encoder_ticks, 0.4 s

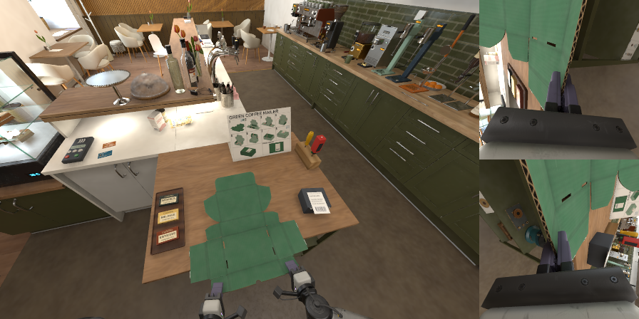R joints 6 52 -71 115 -42 -53 4, 330 -224 927, 82 13 -56, 55 9 83, 2. L joints 25 31 -104 113 -40 -85 21, 280 74 927, 83 -11 -54, -55 -9 -83, 2. Torso joints 568. Base. Head -4 49. Camera 238 -6 1715, 66 -5 -75, -7 -100 0
2111,2645,1238,3361,1575,1445,2098,2,2332,2402,862,3335,1591,1082,2281,2,568,0,0,2048,2000,2601

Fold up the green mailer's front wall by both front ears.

2237,2666,1196,3421,1947,1382,1910,0,2383,2438,917,3414,1860,1143,2232,0,567,0,0,2048,2000,2601
